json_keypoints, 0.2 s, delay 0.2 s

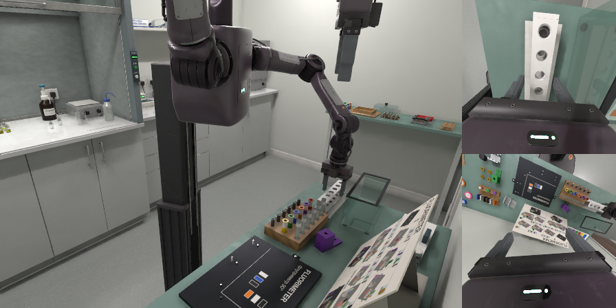R 392 -266 586, 0 0 -100, 0 100 0, 110. L 468 240 66, -1 0 -100, 92 -40 0, 60. Base. Camera 348 -857 639, -26 89 -38, 96 29 2
{"right": {"points": [391.9, -266.6, 706.5, 391.8, -331.4, 586.4, 391.8, -201.4, 586.6]}, "left": {"points": [468.2, 240.0, 185.6, 504.3, 223.8, 65.4, 430.8, 256.0, 65.8]}, "base": [0.0, 0.0, 0.000]}

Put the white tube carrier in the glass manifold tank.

{"right": {"points": [391.5, -266.5, 706.5, 391.5, -331.3, 586.4, 391.5, -201.3, 586.6]}, "left": {"points": [467.9, 239.9, 179.9, 489.4, 230.1, 59.8, 445.2, 249.5, 60.0]}}
